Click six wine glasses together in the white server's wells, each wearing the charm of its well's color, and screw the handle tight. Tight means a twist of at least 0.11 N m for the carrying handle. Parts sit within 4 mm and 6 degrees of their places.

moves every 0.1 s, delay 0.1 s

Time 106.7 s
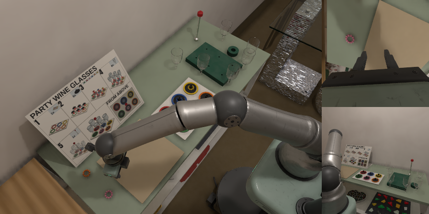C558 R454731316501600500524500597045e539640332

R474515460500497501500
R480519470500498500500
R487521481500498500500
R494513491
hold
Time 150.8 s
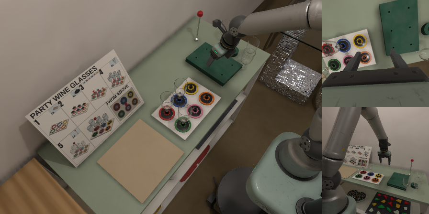C558 R556702434482596521577500564076e617596364

R544507526500508500500
R544508526500508500500
R544508526500508500500
R544509526500508500500
R543511525500507500500
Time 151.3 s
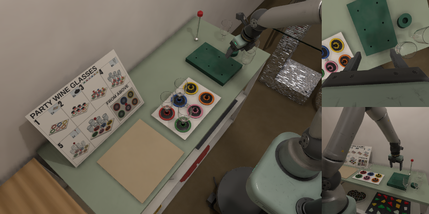C558 R581706448486596523586500551076e624598369

R541513524500506499500
R534514520501505499500
R524514514501504500500
R513508507
R504503503
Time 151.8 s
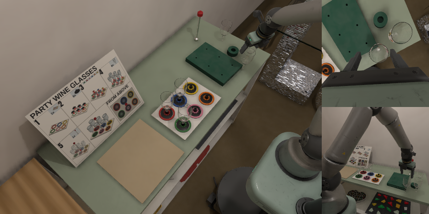C558 R600713460488596525591500542076e631603377

hold
hold
R500508499
R500516499
R500519500e503508511
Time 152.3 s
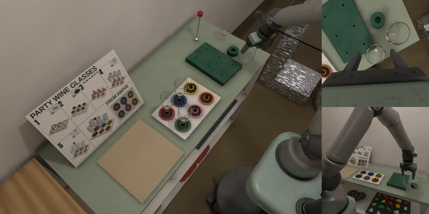C558 R601715461488596526591500541076e631604378

R500518500
R500514500
R499511500
R500507499
R500504500
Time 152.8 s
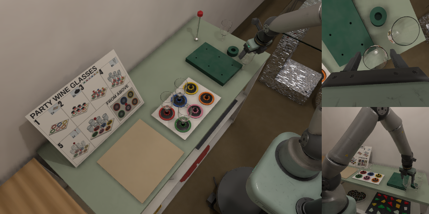C558 R601724461488596525591500541076e631607383

R500502500
hold
hold
R500500500500500500462
hold
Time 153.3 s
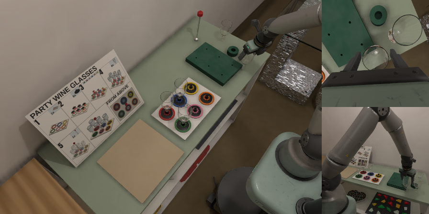C558 R601725461488596525591500541075e631607383

hold
hold
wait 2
R500489500
R499478499
R491470491500498500500
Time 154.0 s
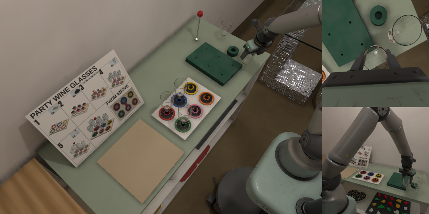C558 R601724461488596525591500541053e631607382

R481469482499495500500
R472475473499494500500
R466485467500493500500
R462492464500492500500
R462494464500492500500
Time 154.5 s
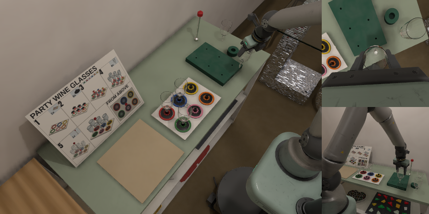C558 R590710449486596524587500549053e627599369

R462497464500492500500
R462498463499491500500
R462499464499491500500
R462500464500491500500
R461501463500491500500
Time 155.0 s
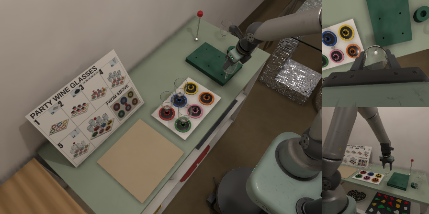C558 R569708428483596521578500563053e620594359

R462502464500491500500e492499495
R463503464500491501500e492500497
R463503464499492501500
R461504463499493500500
R463505465500493500500
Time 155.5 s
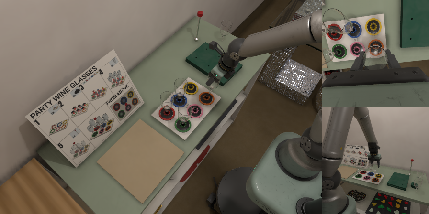C558 R547709408479596518566500575053e614593356

R469504470500494500500
R477503477500496500500
R487502488
R495501496
hold
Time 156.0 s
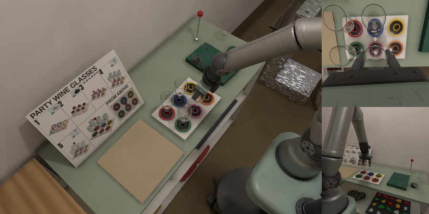C558 R533711393478596517559499581053e607594355

hold
R500506500
R500512500
R500512500
R500509499
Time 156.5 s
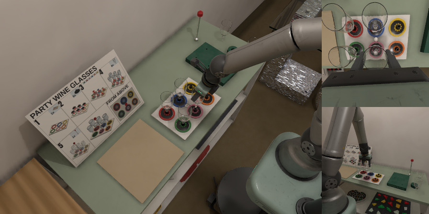C558 R532714393478596517559500581053e605595357

R500508499
R500507500
R500506500
R500507500
R500507500
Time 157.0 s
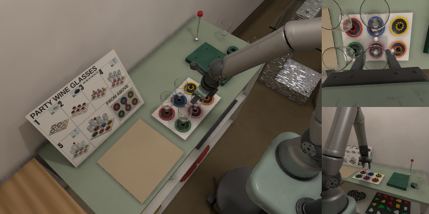C558 R532718393478596517559500581053e603596359

R500507500
R500509500
R501511501
R501511501
R501510501
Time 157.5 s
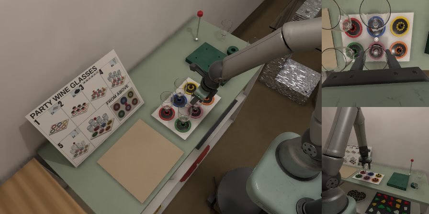C558 R532719393477596517559500581052e602597359

R501506500
R502501500
R501497500
R500495501
R500495500500499500500
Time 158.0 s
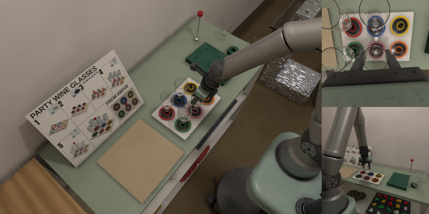C558 R532719393478596516559500580052e603597359

hold
R500500500
hold
hold
R501502500
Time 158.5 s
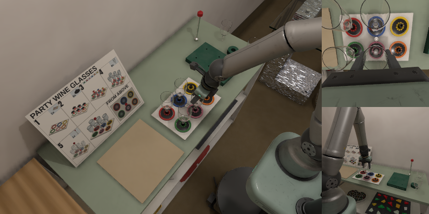C558 R532718393478596516559500581052e603596359

R500505500
R500504500
R500502500500500500520
hold
hold
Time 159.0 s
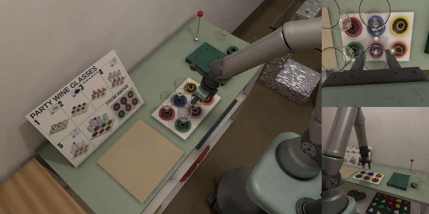C558 R532719393478596516559500581054e602597359

hold
hold
hold
R500485500
R501470501
R506462506500501500500
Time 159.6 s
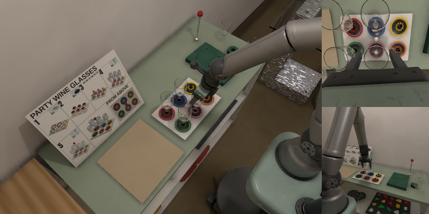C558 R532715393478596516559500581072e604596358

R512462513500502500504
R522473525500503500500
R531487534500505500500
R535495539499505500500
R536497539500505500500e513501509
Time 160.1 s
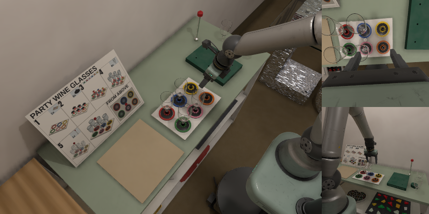C558 R544701406479596518564500577076e614592350

R536500539500506500500
R537502539500506500500
R536503539500506500500
R536503539500507499500
R536504539500507499500
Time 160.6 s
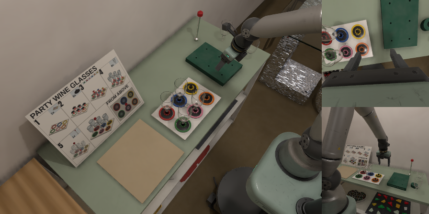C558 R564701428480596519572501570076e620593356

R536505539501506500500
R536506539501506500500
R535506539500506500500
R535507539500506500500e515512524
R536508538501507500500e515513524
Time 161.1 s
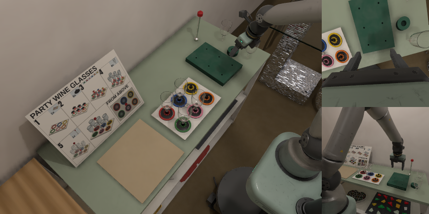C558 R584704450483596521580501561076e626598368

R536508538501506500500
R535509538500506500500
R535511538500506500500
R533513536501505500500
R528514530501504500500
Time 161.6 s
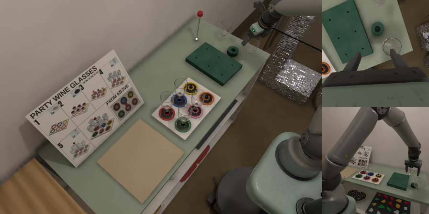C558 R603709472485596523586501551076e634606382

R521514522
R510508511500501499500
R503502503
hold
hold
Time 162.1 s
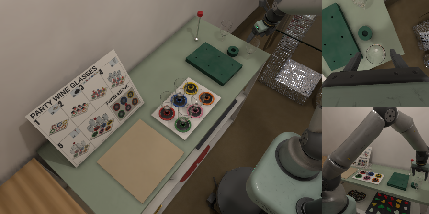C558 R611714480487596524588500548076e637613389

R500509500
R500517500
R500519500
R500516500
R500514500
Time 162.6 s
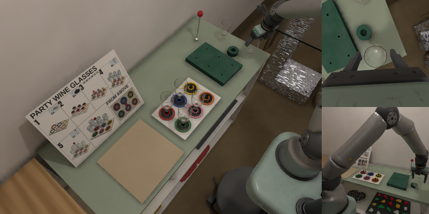C558 R611721480487596524588500548076e637615391

R500512500
R500507500
R500504500
hold
hold
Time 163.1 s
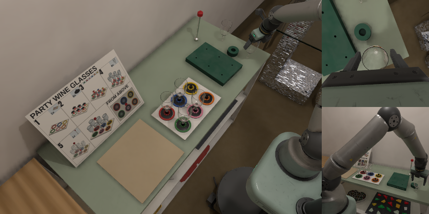C558 R611725480487596524588500548076e637617394

R500500500500500500462
hold
hold
hold
hold
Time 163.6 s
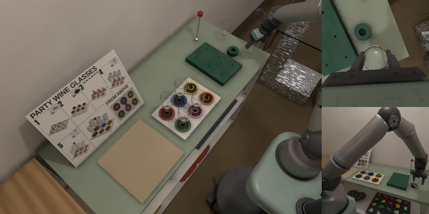C558 R611725480487596524588500548054e637617394

hold
R500489500
R498478498
R489470492500499500500
R478468486500498500500e494483481
R466475479500497500500
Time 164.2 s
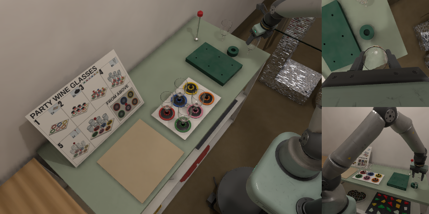C558 R607715477487596524587500549053e636613389

R460485474500496500500
R456491473500496500500
R456494472500496500500
R455497472500496500500
R455498472500496500500
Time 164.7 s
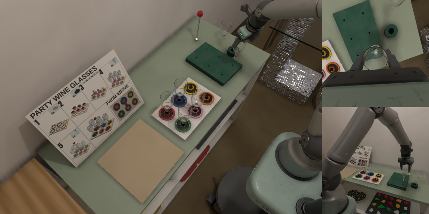C558 R584708462485596523583499555053e627605380

R456500471499496501500
R456500471499495501500
R455501472500495500500
R455502472500496500500
R456502472500496500500
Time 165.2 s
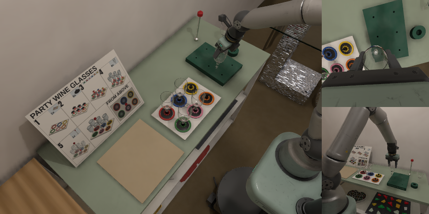C558 R559708446483596522578500562053e616601374

R456503471500496500500e483501497
R455504471500496500500
R457505473500496500500
R463504476500497501500
R472504482500498501500
